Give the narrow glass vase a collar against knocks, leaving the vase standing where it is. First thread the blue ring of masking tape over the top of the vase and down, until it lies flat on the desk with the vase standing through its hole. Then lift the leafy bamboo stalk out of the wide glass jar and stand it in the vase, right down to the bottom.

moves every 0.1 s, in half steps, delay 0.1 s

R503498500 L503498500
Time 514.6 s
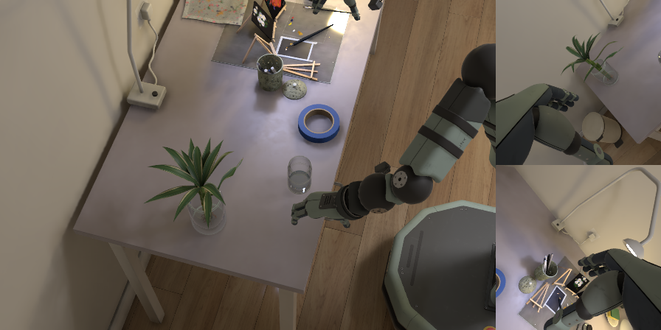C558 R539807542499600500404499529080t513490603i518589604m503590605r489590602e625738560 L523812410499600499596500471081t513510603i518411604m503411605r489410602e591727433

hold
Ri501500500r500491501
Rm501500500r500464495
Ri502500500m502500500r502447472
Rr502458456
Rr502482465
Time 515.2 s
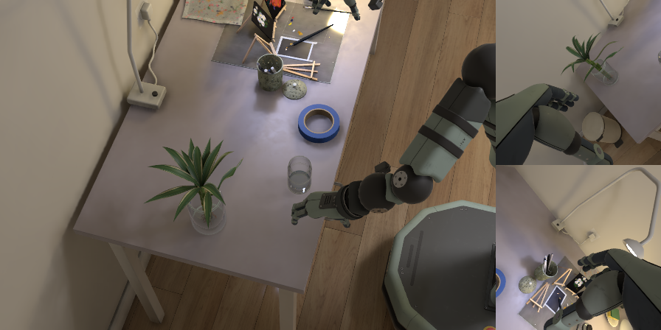C558 R539807542499600500404499529080t513490603i519589604m504590605r489552595e625738560 L523812410499600499596500471081t513510603i518411604m503411605r489410602e591727433

Rr501497483
Rr500499494
Ri500499500r500500495
R501508498498502503500t500501500m500499500
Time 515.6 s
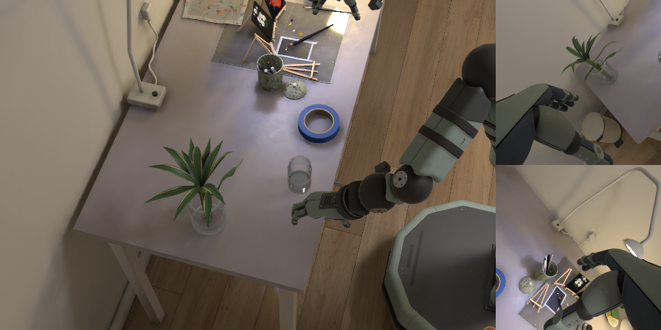C558 R539807542499600500404499529080t513489603i520589604m505590605r492533559e625738560 L523812410499600499596500471081t513510603i518411604m503411605r489410602e591727433

R498522496492508507500i500498501
R496538495486512512500t500503501i500498501m500496500
R495552494481516516500t500503501i500497501m500499500
R495560494478518519500t500505501i500496500m500497500
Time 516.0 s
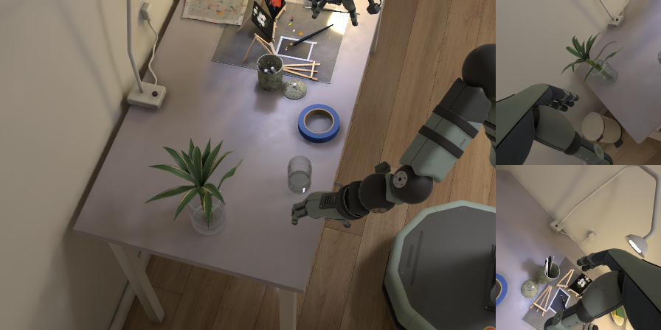C558 R538812541494600494406497534080t513491604i520587605m505588605r491533555e624740562 L523812410499600500596500471081t513510603i518411604m503411605r489410602e591727433

R493562492478520519500t500503501i500499500m500499500
R494564491477520520500t500513502i500497501m500493500r500500499
R494564491477520520500t500501500i500499500m500498500r500501500
R494564491477520520500t500502499i500496500m500496500
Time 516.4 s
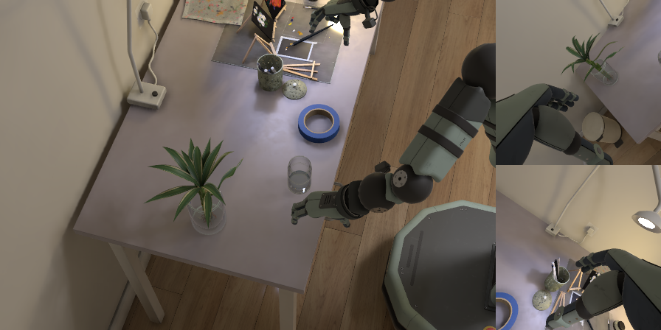C558 R536825539479596480413491548074t513497605i520584606m505584605r491533555e620749568 L523812411499600499596500471081t513510603i518411604m503411605r489410602e591727433

R493564490478520519500m500495500r500500501
R493564490478520519500t500502499i500497499
R493564490477520520500t500504500i500497500m500495500e473568520 L501500498
R493564490477520520500t500505500i500496500m500495500
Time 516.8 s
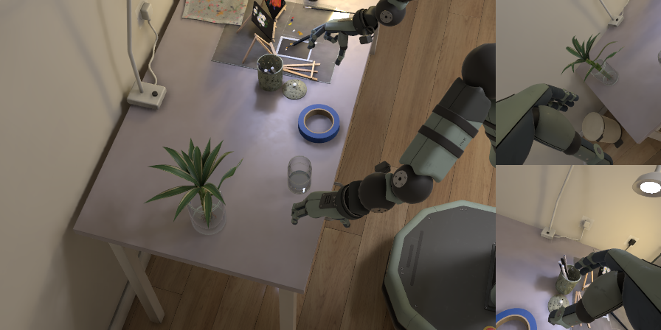C558 R533839537462587468423489562066t513500604i520579606m505578605r492534556e615759572 L523812410499600499596500471081t513510603i518411604m503411605r489410602e591727433

R493564490477518520500t500505500i500495500m500495500
R493564490477518520500t500505500m500495500
R493564490477520520500t500505500i500496500m500495500
R492564487477520520500t500505500i500495500m500495500
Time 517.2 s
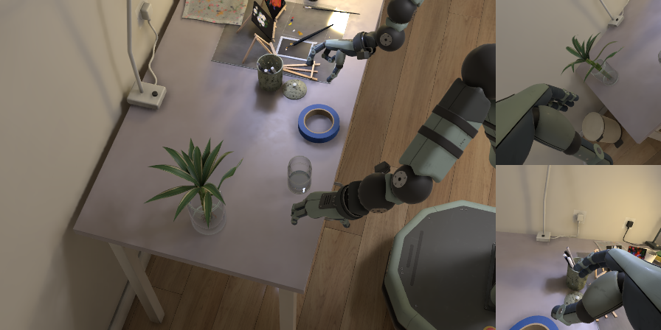C558 R531853535444574461434490575055t513506604i520574605m505573605r492534556e609775575 L523812410499600499596500471081t513510603i518411604m503411605r489410602e591727433

R492564487478520519500t500504500i500495500m500495500
R494562488480518520500t500504500i500495500m500495500
R494558488480518520500t500504500i500495500
R493548490482516517500t500504500i500495500m500497500
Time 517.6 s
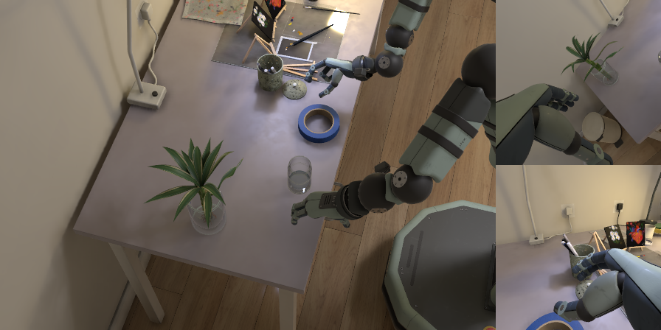C558 R529867533429558460448495585044t513511605i520568605m505566605r492534556e601789570 L523812410499600499596500471081t513510603i518411604m503411605r489410602e591727433

R496534492486512512500t500503500i500498500
R499518494491506508500t501516497i500492499m500491498r500500498
Rt500501500i500499500m500499500r500500499
Rm500502500
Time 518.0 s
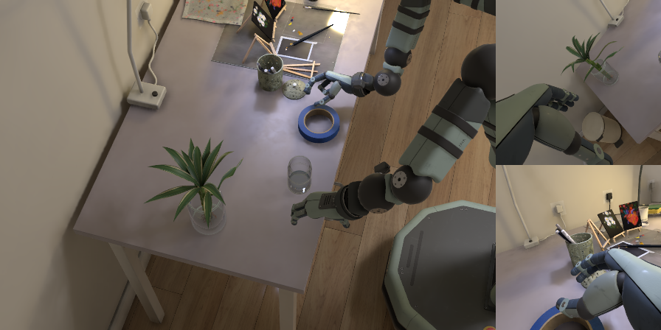C558 R527875531421547461456500590031t513518604i520563605m505562605r492534555e595798564 L523812410499600499596500471081t513510603i518411604m503411605r489410602e591727433

Rr500500501
hold
hold
hold
R503498500
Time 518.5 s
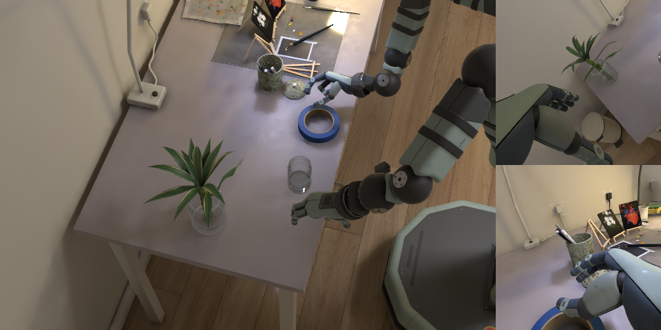C558 R527874531421547461456500590035t513515604i520563605m505563605r492534556e595798563 L523812410499600499596500471081t513510603i518411604m503411605r489410602e591727433

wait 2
R503518500
R501538498
R500550500
R499550502
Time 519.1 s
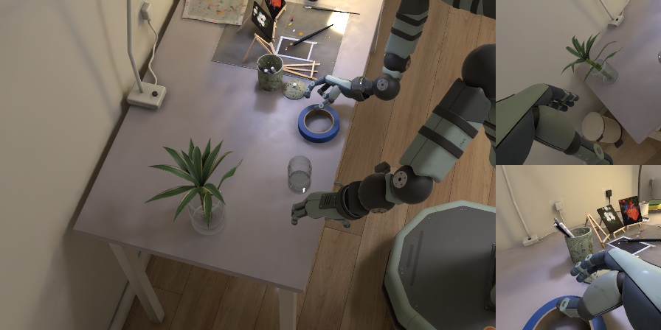C558 R527880531420547461456500590035t513515604i520563605m505563605r492534556e594801562 L523812410499600499596500471081t513510603i518411604m503411605r489410602e591727433

R500546500498500499500
R500536500
R500520500
hold
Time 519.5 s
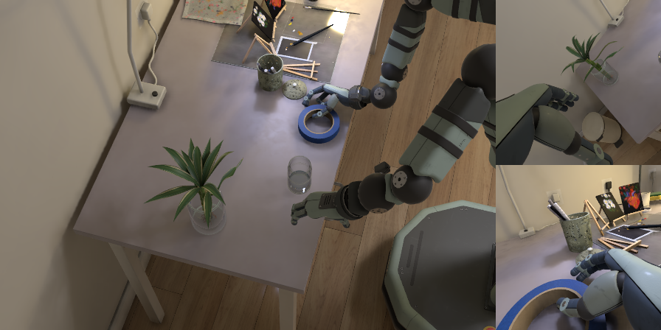C558 R526889531421547461456500590035t513515604i520563605m505563605r492534556e593809558 L523812410499600499596500471081t513510603i518411604m503411605r489410602e591727433

hold
Rt500502500i500498500m500499500
Rt500506500i500495500m500496500
hold
Rt500505500i500495500m500496500
Rt500504500i500495500m500496500
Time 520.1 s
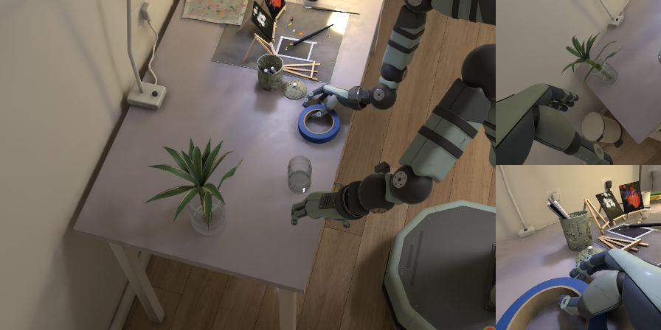C558 R526889531421547461456500590027t513520605i520559605m505560605r491534556e593810558 L523812410499600499596500471081t513510603i518411604m503411605r489410602e591727433

Rt499504500i500495500m500496500
Rt499504500i500495500m500496500
Rt499504500i500495500m500496500
Rt499505500i500494500m500496500
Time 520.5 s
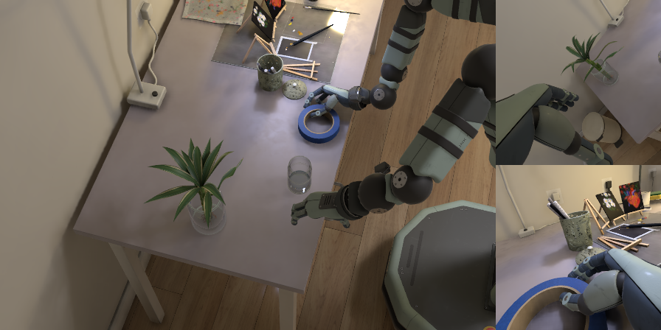C558 R526889531421547461456500590017t513523605i520552606m505555605r491534556e593809558 L523812410499600499596500471081t513510603i518411604m503411605r489410602e591727433

R503500500t499500500i500494500m500496501
Ri500499499m500496500
Ri500500499m500495500
Rm500494499
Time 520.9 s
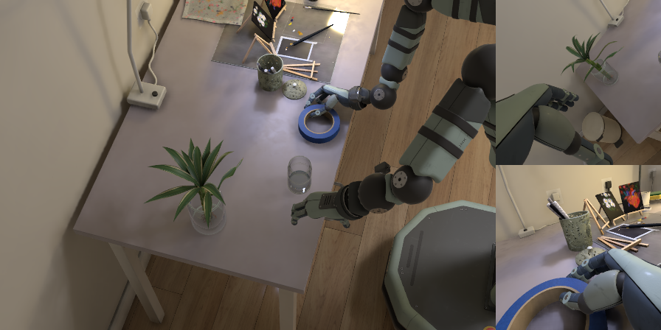C558 R526889531421547461456500590014t513523605i520549606m505550605r491534556e593810558 L523812410499600500596500471081t513510603i518411604m503411605r489410602e591727433

Rt500504499i500499500m500499500
Rt501518495i499492498m500494497r500500498
Rt503531487i497486494m499488493
Rt503533484i497485493m499486491r500500497
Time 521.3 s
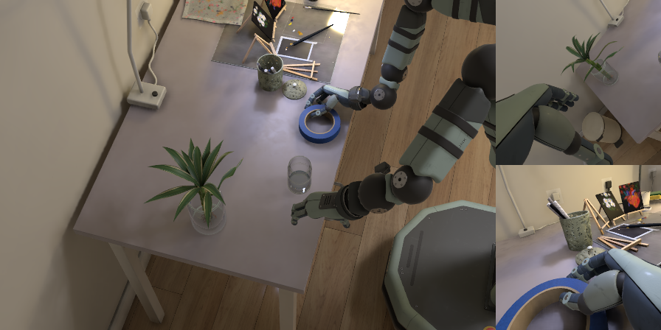C558 R526890531421547461456501590012t513524605i520549605m505549606r491534555e593810558 L523812410499600500596500471081t513510603i518411604m503411605r489410602e591727433

Rt502527489i498488495m500488494
Rt503530487i498486494m500487493r500500498
Rt504533484i497484493m500485492r500500498
Rt503530486i498486494m499487493r500500498
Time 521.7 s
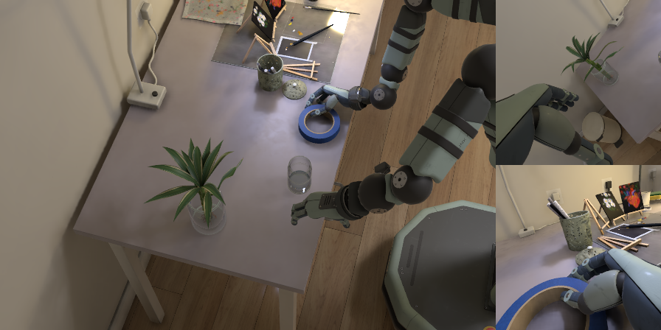C558 R526890531421547461456500590010t513525605i519548605m505548605r491535553e593810558 L523812410499600500596500471081t513510603i518411604m503411605r489410602e591727433

Rt504533484i499484493m502485492r500500498
Rt504535482i500481491m503484491r500500498
Rr500501498
Rr500501498
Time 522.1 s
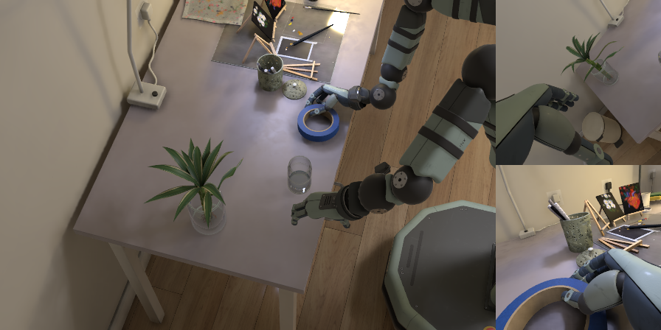C558 R526889531420546461456500590009t513526604i516549605m502548605r491535550e593809558 L523812410499600500596500471081t513510603i518411604m503411605r489410602e591727433

Rr500501498
hold
hold
R500476497
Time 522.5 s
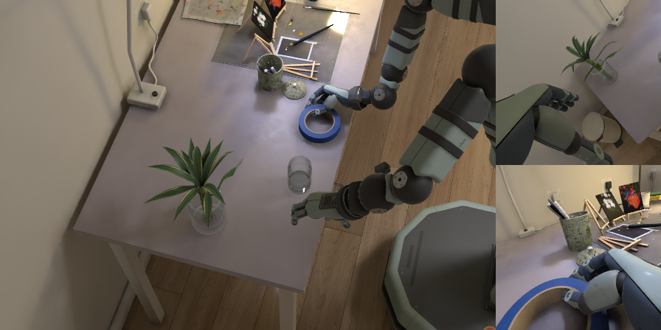C558 R526889531421547461456500590010t512526604i518548605m504548605r491536548e593809558 L523812410499600500596500471081t513510603i518411604m503411605r489410602e591727433

R498452493
R490428477500496500500
R484418461500492500500t504532484i499484492m500485491r500500499
R478412449499490502500t504535482i499482492m500483490
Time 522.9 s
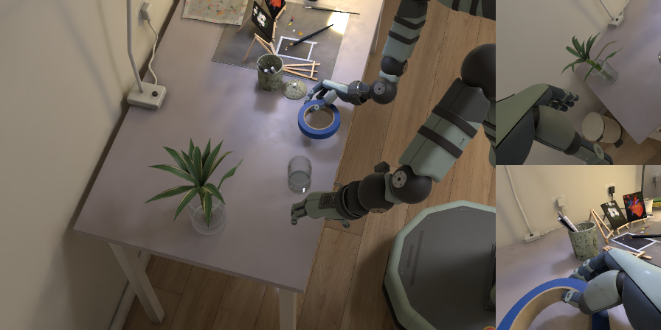C558 R525879528422547460454500589010t512526604i518548605m504549605r491536548e594803561 L523812410499600499596500471081t513510603i518411604m503411605r489410602e591727433

R476418439500488500500
R473426430500488500500t506535482i499484492
R470438423500488500500i500483492
R468462413500486500500
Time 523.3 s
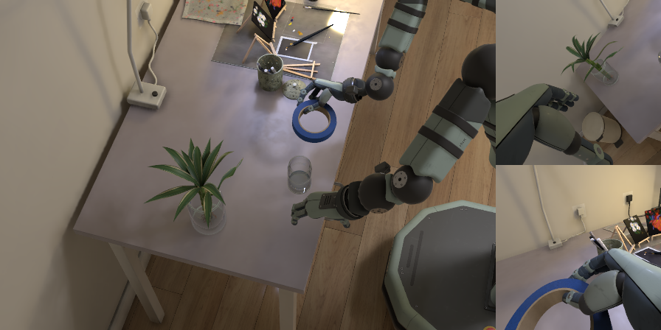C558 R519862514425547453447500585009t510526604i518547605m507549605r491536547e595796564 L523812410499600499596500471081t513510603i518411604m503411605r489410602e591727433

R465482406500486500500
R466494405499488502500
R469500412499490502500
R476500432500492500500
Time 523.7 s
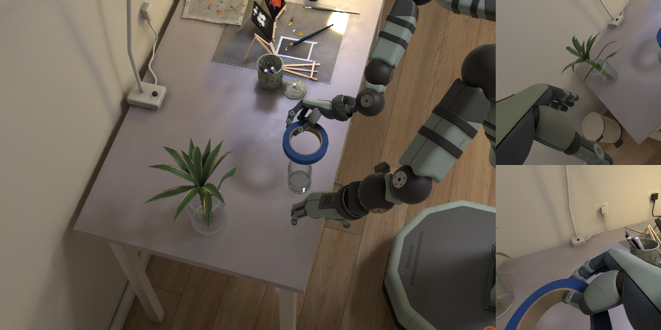C558 R510859491430547446438500579009t510526604i517547605m507549605r491536547e588801552 L523812410499600499596500471081t513510603i518411604m503411605r489410602e591727433

R485500454500494500500t508535481m497482489
R494498478
hold
R502498501
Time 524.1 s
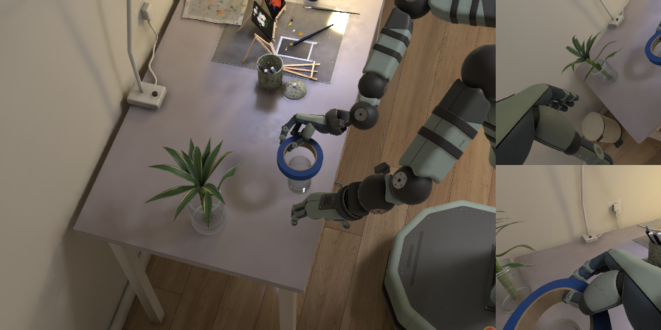C558 R508859485432547444436500577009t511526604i517548605m506549605r491536547e586803547 L523812410499600500596500471081t513510603i518411604m503411605r489410602e591727433

hold
R502500501498498499500
R502504501495498496500
R500510500492500494500
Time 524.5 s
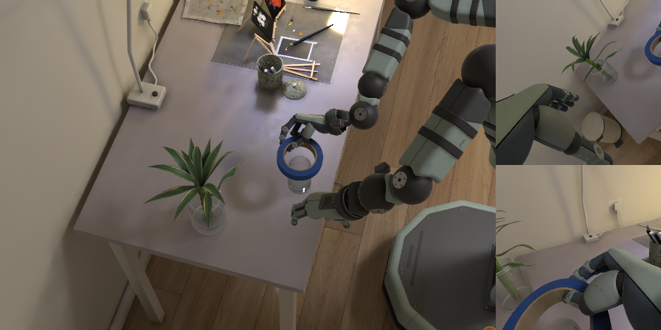C558 R508859485433547443436502577009t511526604i517548605m506549605r491536547e586803548 L523812410499600500596500471081t513510603i518411604m503411605r489410602e591727433

R500516500492500494500
R499520502492500497500
R500528503e502522494
R500536503498500499500
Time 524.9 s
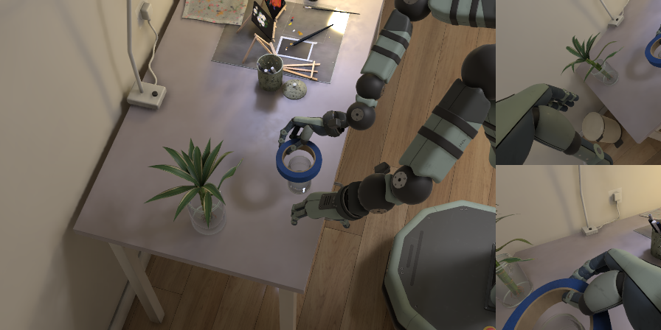C558 R507863484434546440436507576009t511526604i517548605m506549605r491536547e586805547 L523812410499600500596500471081t513510603i518411604m503411605r489410602e591727433

R502544504
R502552504
R502560501
R503564500t508535482m498481489
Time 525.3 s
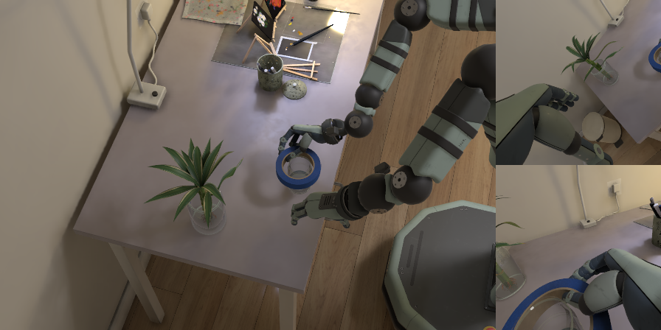C558 R507874485434546440436508576009t511526604i517548605m506549605r491536547e586810544 L523812410499600500596500471081t513510603i518411604m503411605r489410602e591727433

R504560501
R504550501
R503538502m499483490
R502528501
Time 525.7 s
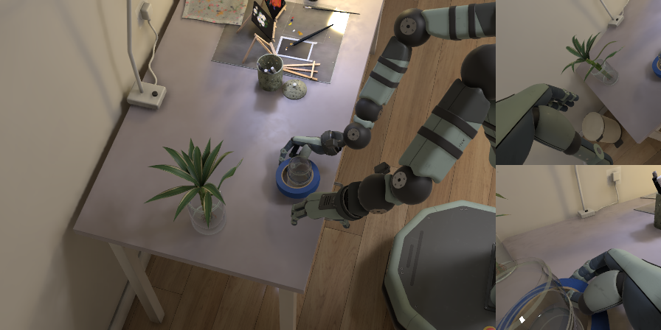C558 R507887485434546440436508576010t512526604i516548605m505548605r491536547e587819538 L523812410499600500596500471081t513510603i518411604m503411605r489410602e591727433

R503514500
Rm498482489
hold
R502500501
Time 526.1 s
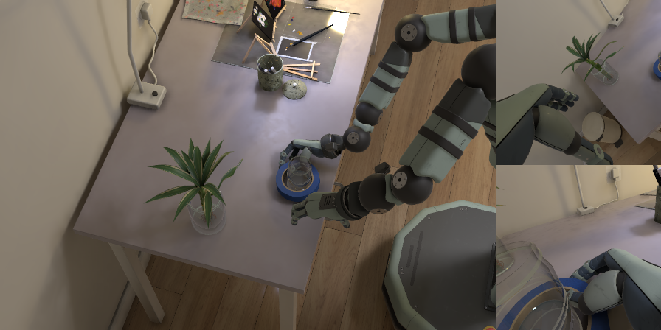C558 R507889485434546440436508576010t512526604i517548605m506548605r491536547e587820536 L523812410499600500596500471081t513510603i518411604m503411605r489410602e591727433

Rt505528488i500485493m499486492
R502502504t501510498i500495499m499495498
R501504506t500499500i499500500m501500500
Ri499501500m501501500
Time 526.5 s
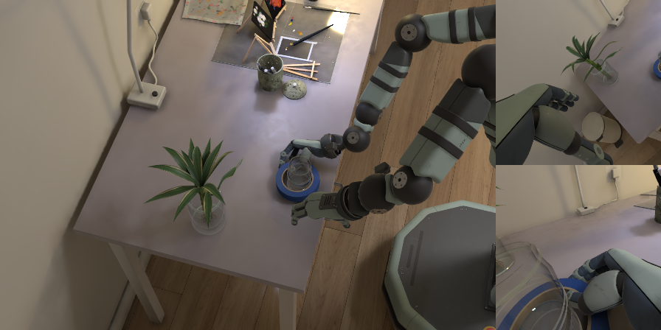C558 R507889485434546440436508576012t512524605i517548605m505549605r491536547e587820536 L523812410499600500596500471081t513510603i518411604m503411605r489410602e591727433

Ri500501500
Rt500500499i500502500m500501500
Rt500498499i500503500m500503500
Rt500497500i500505500m500506500r500499502
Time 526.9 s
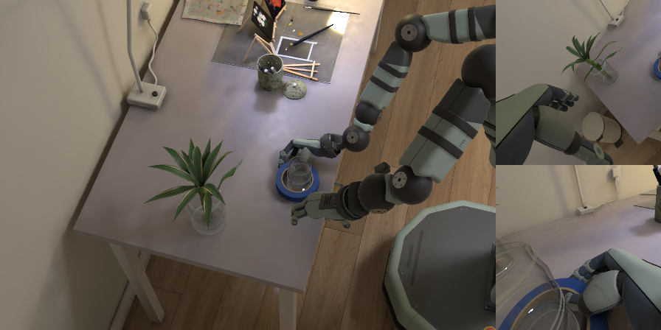C558 R507889485434546440436508576015t513523604i517550605m506550605r491536547e587820537 L523812410499600500596500471081t513510603i518411604m503411605r489410602e591727433

R502498501t500498500i501505500m500507500r500499504
R503482502t500499500m500507500r500498508
R505462506t500501500i502502500r500499507
R514448525i502501500m500500501r500499506
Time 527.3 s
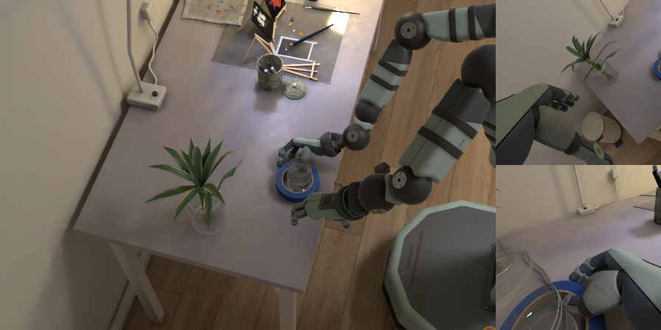C558 R507887486435546440436508576023t512521604i518555605m506557605r491534553e587819537 L523812410500600500596500471081t513510603i518411604m503411605r489410602e591727433

R528444546t500501500i502502500m500499500r500500502
R541444558m500499500
R550446560t500498500i501503500m500501500
R560454560t500496500i500505500m500504500
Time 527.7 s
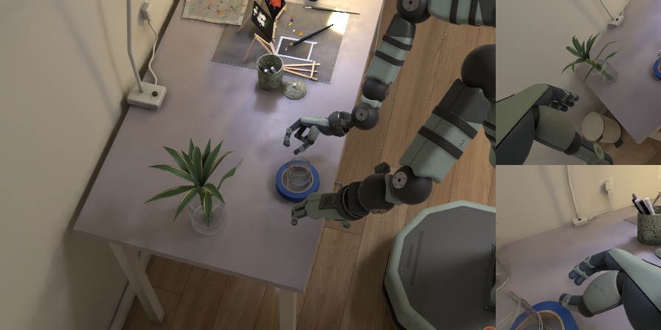C558 R515874497434546440436508576023t512521604i520557605m506557605r491534556e589806553 L523812410499600500596500471081t513510603i518411604m503411605r489410602e591727433

R567458560t500498500i500502500m500502500
R571462558t500496500i500504500m500504500e530450553
R571462558t500498500i500501500m500502500e533454550
R573464560t500495500i500505500m500505500
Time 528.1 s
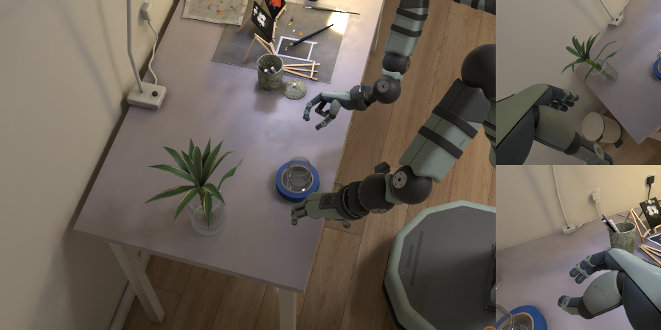C558 R528867509434546440436508576030t512518604i520561605m506561605r491534556e594797562 L523812410499600500596500471081t513510603i518411604m503411605r489410602e591727433

R572464557t500498500i500501500m500501500
R569464554t500496500i500504500m500504500
R563466550t500499500i500501500m500501500
R548474539t501496500i500505500m500504500
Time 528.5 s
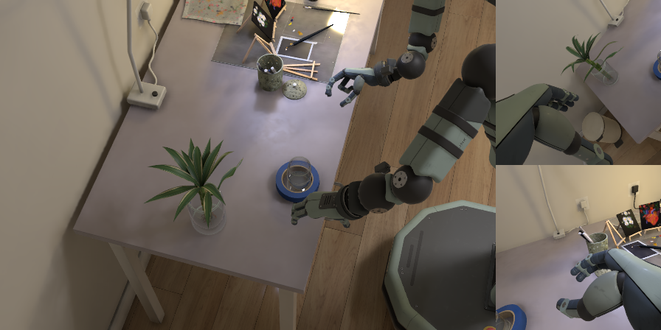C558 R543859521434547441436508577038t512514604i520564605m506565605r491534556e602788571 L523812410499600500596500471081t513510603i518411604m503411605r489410602e591727433

R534484525t501493500i500507500m500507500
R519492512t500491500i500509500m500509500
R506496502i500506500
hold
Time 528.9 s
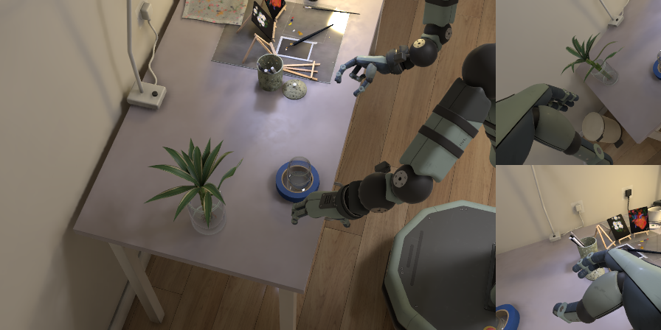C558 R549856526434546441436508577055t512506604i520573605m506573605r491534556e609786577 L523812411499600499596500471081t513510603i518411604m503411605r489410602e591727433

hold
hold
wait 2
R504500498
hold
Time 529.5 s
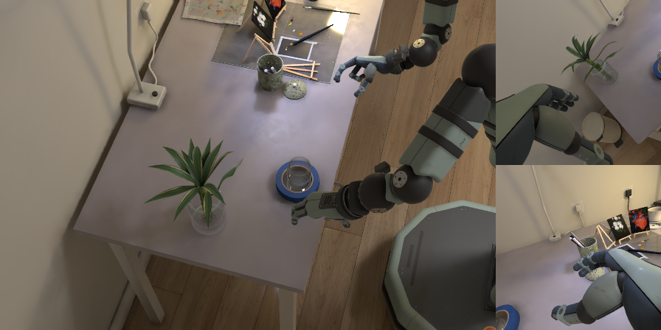C558 R549856526434546441436508577057t512505604i520574605m506574605r491534556e609786577 L523812410499600499596500471081t513510603i518411604m503411605r489410602e591727433

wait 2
Lm500501500
Li498500500m500513500r500507501
Li497500500m500540488r500532497
Li496500500m501546471r501553476
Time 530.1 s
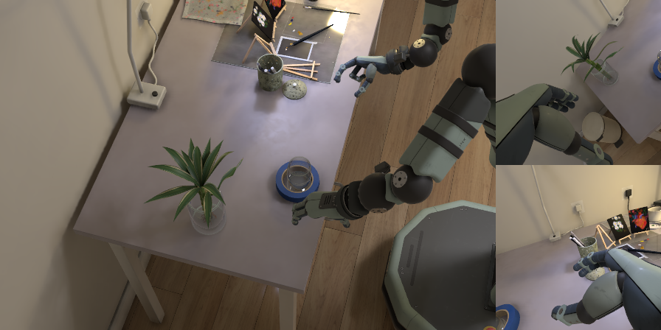C558 R549856526434546441436508577057t512505604i520574605m506574605r491534556e608787577 L523812410499600499596500471081t513510603i517411604m503420605r489415603e591727433

Li497500500m502534461r502545460
Lm502514470r501521460
Lr501504477
Lm500501495
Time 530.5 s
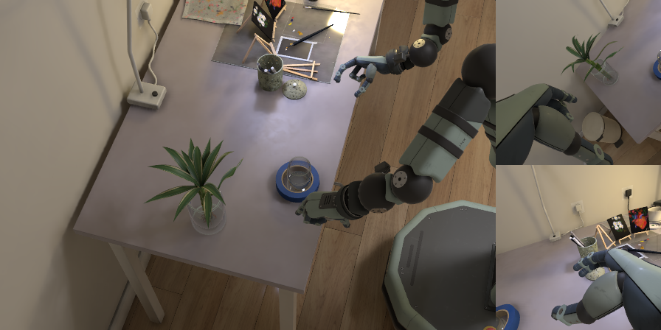C558 R549856526434546441436508577057t512505604i520574605m506574605r491534556e608787577 L523812410499600499596500471061t513510603i513411604m505463565r491467561e591727433

Lr500500497
L499502502503496502500t500497501i500502501r500500498
L494508505508490503500t500492502i500508502m500500498r500500498
L486514509514484505500t500498501i500502501m501500500r500500499
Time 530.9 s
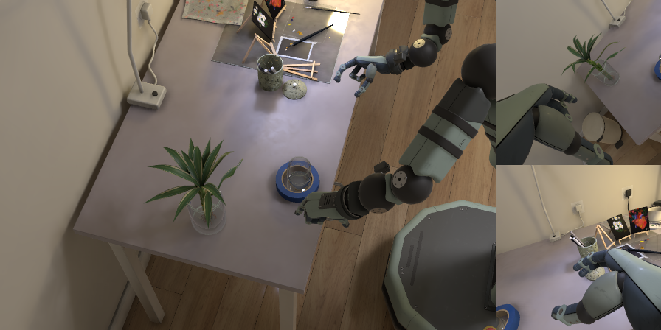C558 R549856526434546441436508577057t512505604i520574605m506574605r491534556e608787577 L523812411498600501596502473059t513509604i513412604m505463562r491466556e591727433

R501500498 L480520513518478509500m500500501
L476524515522474511500t500498501i500499500m500500501
L475524516523474512500t500492502i500506502m500500499r500500499
L476524519523474512500t500497500i500502500m500500499r500500501
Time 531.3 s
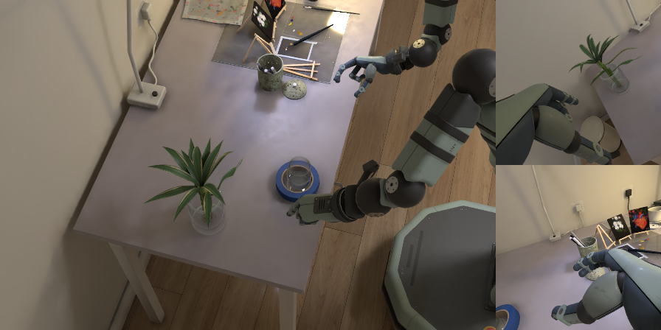C558 R549856526434546441436508577057t512505604i520574605m506574605r491534556e608787577 L518817415491599514599511490053t513506605i513416606m505463563r491466555e587729432

L477526518522472511500t500495501i500505501r500499500
L477526518522472511500t500485501i500514501m500500498r500499498
L476524519523474512500t500502499i500499499m500500501r500500501
L476524519523474512500t500503498i500497498r500501501
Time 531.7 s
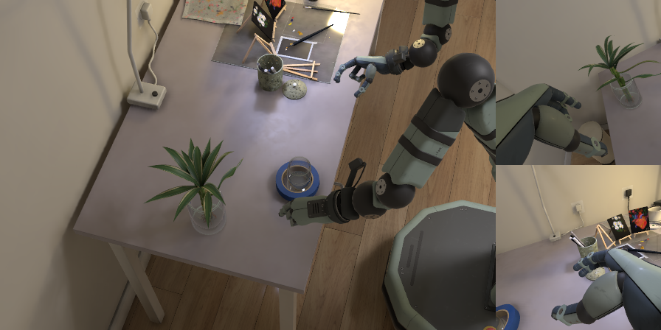C558 R549856526434546441436508577057t512505604i520574605m506574605r491534556e608787577 L511822419478594528597519512036t513494607i513428607m505463561r491466554e582732433

L475526516524472511500t500505498i500495498
L477526518523472510500t500500499i500501499
L476526519522472511500t500496500i500505500
L476526519523474512500t500485500i500516500m500500498r500499498e478532533
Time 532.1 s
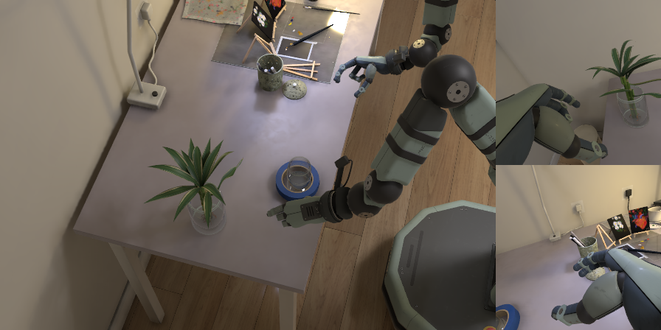C558 R549856526434546441436508577057t512505604i520574605m506574605r491534556e608787577 L504829424462584539590522538042t513498605i513425605m505463563r491467555e576739439

L476526519523474512500t500498500i500502500m500500499r500499500e478524513
L477526518522472511500t500499500i500499500m500500501r500500501e481522508
L475526516524472511500m500500501e481530516
L476526519524472511500t500498500i500502500e477536518
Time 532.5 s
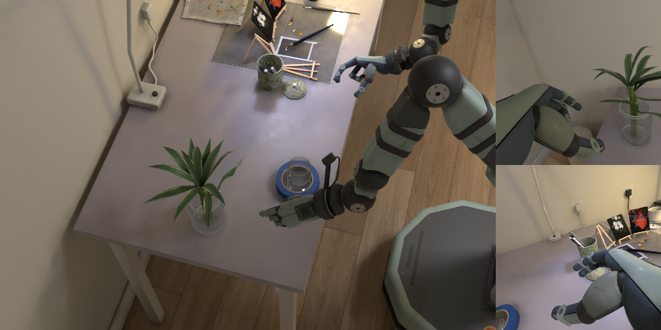C558 R549856526434546441436508577057t512505604i520574605m506574605r491534556e608787577 L499834429449575543580522556034t513493605i513429605m505463562r491466556e572743441

L474526521522472511500i500505500e473542520
L473524520523470512500t501487499i501515499m500500498r500500498
L474526518523470512500t500499500i500501500m499500500r500500499
L468526519523472512500t499498500i499499500m500500501
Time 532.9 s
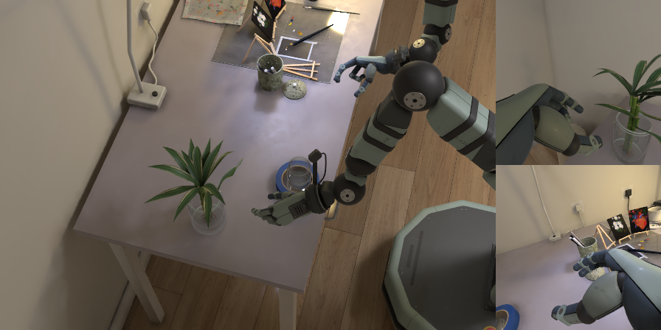C558 R549856526434546441436508577057t512505604i520574605m506574605r491534556e608787577 L492839434435562544565516574023t513486605i514438605m505463561r491466555e567751445

L456526522523472512500m500500501r500500501
L442526527523472512500t500499500
L430526530522472511500
L434524528518478509500
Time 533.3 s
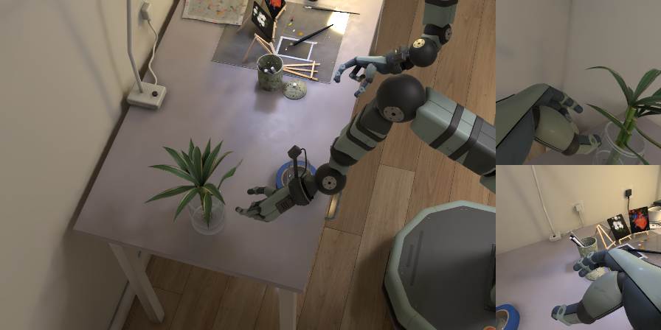C558 R549856526434546441436508577057t512505604i520574605m506574605r491534556e608787577 L481845439422549539547506588025t512487605i512435605m505463562r491466555e561763447

L450516520512484507500
L469508512509490504500
hold
hold
